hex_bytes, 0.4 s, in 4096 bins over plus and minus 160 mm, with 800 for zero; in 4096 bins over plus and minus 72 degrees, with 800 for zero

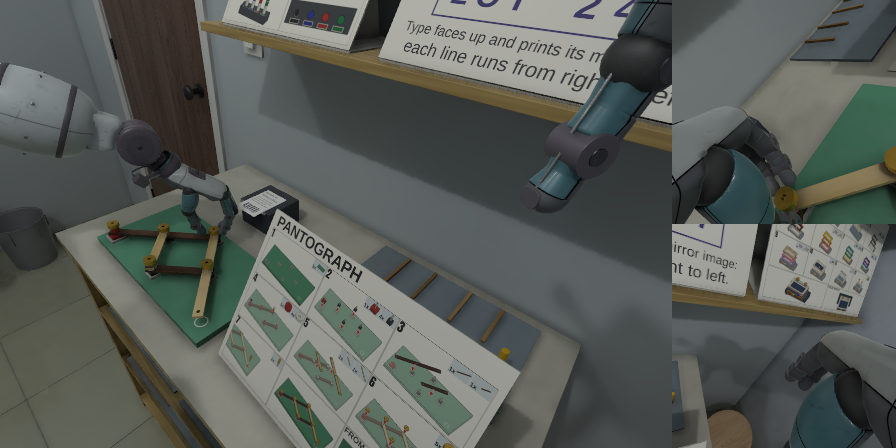R 192 87 174, 0 100 -1, 100 0 7, 119, tips 21 -14 152, 30 130 154, 6 130 155. L -275 541 725, -1 100 -1, -93 -1 -36, 27, tips 21 -34 153, 34 -82 154, 9 -82 154. Base. Camera 609, 3 58 81, 100 -6 0

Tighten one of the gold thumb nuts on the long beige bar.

8008008008008008000008008008008008008008008008008098037FC8057FA618C53800800800800800800800800800800800800
